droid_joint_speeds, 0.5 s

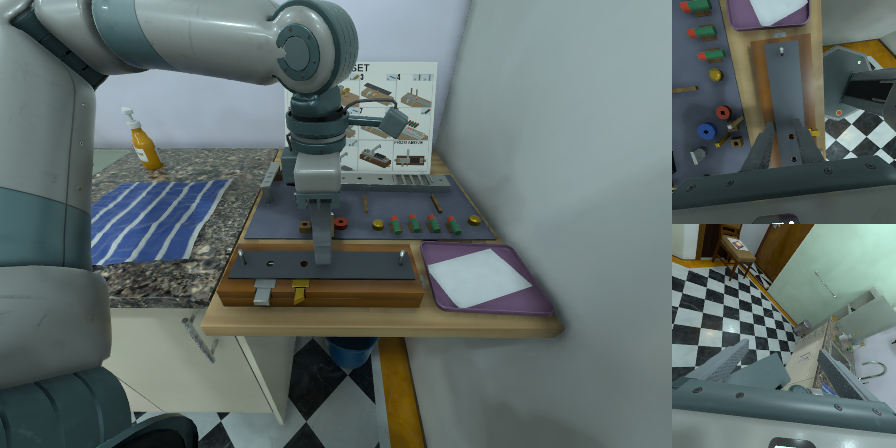R joints 147 -7 0 116 118 -75 36, -146 -1 443, -37 78 -51, 60 61 52, 128. L joints 127 41 -97 131 123 -86 20, 395 164 68, 1 0 -100, -92 -40 -1, 37. Torso joints 528. Base. Head 22 39. Camera 132 34 348, 72 30 -63, 38 -92 0

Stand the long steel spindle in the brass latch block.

[0.00, 0.00, 0.00, 0.00, 0.00, 0.00, 0.00, 0.00, -0.06, 0.00, -0.16, -0.45, -0.13, -0.10, -0.01, 0.83, 0.001, 0.000, 0.000, 0.000, 0.00, 0.00]
